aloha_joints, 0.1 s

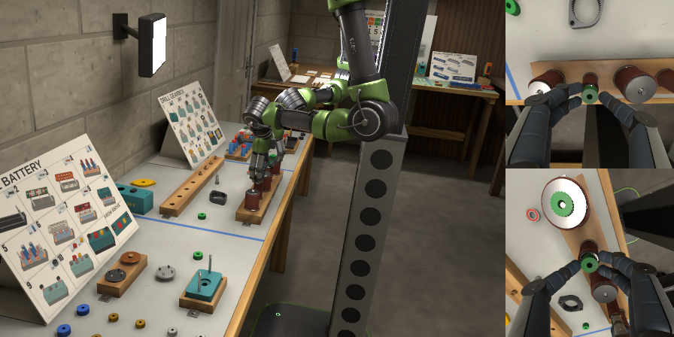R joints -60 -28 116 -38 -81 -100, 243 -68 106, -2 0 -100, -96 28 2, 24, tips 0 -21 144, 12 20 146, -12 19 146. L joints -21 -31 118 39 -79 100, 240 91 107, 0 2 -100, -11 -99 -2, 23, tips 0 22 145, 12 -18 146, -12 -18 146. Torso joints 836. Base. Camera -20 1394 648, 20 -91 -36, -97 -24 8
[-0.360, -0.538, 2.055, 0.673, -1.375, 1.739, 0.18, 0.000, 0.022, 0.145, 0.012, -0.018, 0.146, -0.012, -0.018, 0.146, -1.052, -0.485, 2.025, -0.672, -1.405, -1.744, 0.19, 0.000, -0.021, 0.144, 0.012, 0.020, 0.146, -0.012, 0.019, 0.146, 0.836, 0.000, 0.000, 0.000]

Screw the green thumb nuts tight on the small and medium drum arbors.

[-0.490, -0.633, 2.105, 0.464, -0.924, 2.368, 0.21, 0.000, 0.022, 0.145, 0.012, -0.021, 0.146, -0.012, -0.021, 0.146, -0.940, -0.582, 2.080, -0.479, -0.961, -2.346, 0.22, 0.000, -0.022, 0.145, 0.012, 0.021, 0.147, -0.012, 0.021, 0.146, 0.836, 0.000, 0.000, 0.000]
